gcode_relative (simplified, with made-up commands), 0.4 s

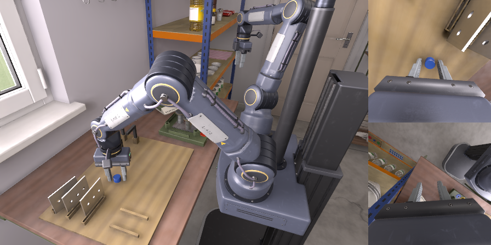R 191 -483 1114, 0 0 -100, -58 82 0, 40. L 506 254 885, 1 0 -100, 93 38 0, 41. Base. Camera 112 713 1482, 26 -80 -54, -95 -31 2

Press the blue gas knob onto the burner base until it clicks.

T2 G91 G1 X0.0 Y0.0 Z0.0 A0.0 B0.0 C0.0 S1.4
